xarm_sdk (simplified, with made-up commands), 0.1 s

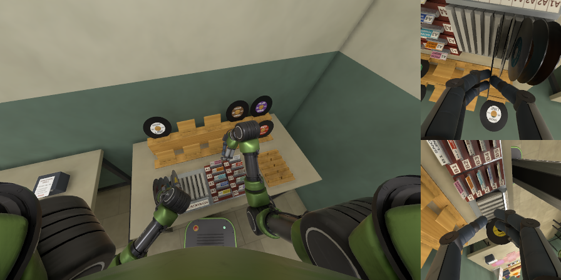R 441 -79 324, -25 28 -93, -97 -8 24, 12, tips 0 -15 145, 12 14 147, -12 14 147. L 305 184 240, 52 0 -85, -25 96 -15, 0, tips 0 6 145, 12 -7 146, -12 -8 147. Base. Camera 103 -1 974, 56 -1 -83, -2 -100 0
right.set_servo_cartesian([441.0, -79.0, 323.7, 165.4, 16.9, -89.6])
right.set_gripper_position(78)
right.move_thumb(0.0, -14.8, 145.3)
right.move_index(11.5, 13.6, 147.1)
right.move_middle(-11.5, 14.0, 146.9)
left.set_servo_cartesian([304.9, 183.7, 240.2, -170.3, 30.1, -160.7])
left.set_gripper_position(0)
left.move_thumb(0.0, 5.8, 145.1)
left.move_index(11.5, -7.4, 145.9)
left.move_middle(-11.5, -8.2, 146.8)
base.move(0.0, 0.0, 0.0)

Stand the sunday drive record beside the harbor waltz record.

right.set_servo_cartesian([440.9, -79.0, 323.8, 165.4, 16.9, -89.6])
right.set_gripper_position(75)
right.move_thumb(0.0, -14.0, 145.3)
right.move_index(11.5, 13.2, 147.1)
right.move_middle(-11.5, 13.6, 146.9)
left.set_servo_cartesian([304.3, 186.5, 231.8, -172.1, 31.6, -161.6])
left.set_gripper_position(2)
left.move_thumb(0.0, -9.1, 138.0)
left.move_index(11.5, 3.9, 140.9)
left.move_middle(-11.5, 5.6, 140.0)
